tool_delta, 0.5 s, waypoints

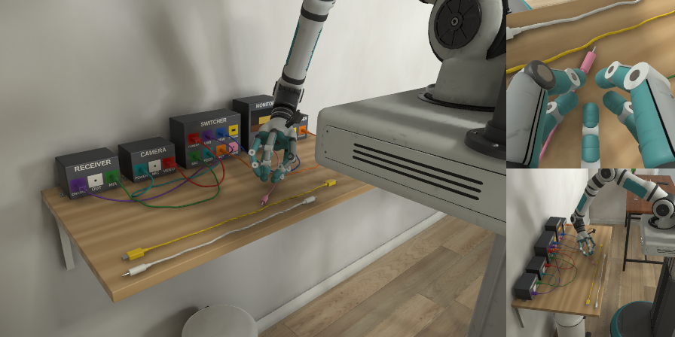R 43 364 864, -22 66 -72, -85 23 47, 26, tips 0 -21 147, 20 -6 146, 12 17 147, -12 17 147, -20 -6 146. Base. Camera 1336, 0 38 93, 100 -1 0

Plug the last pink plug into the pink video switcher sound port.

R505492540500500500501t500500500i500500500m500500500r500500500l499500501 B500500500
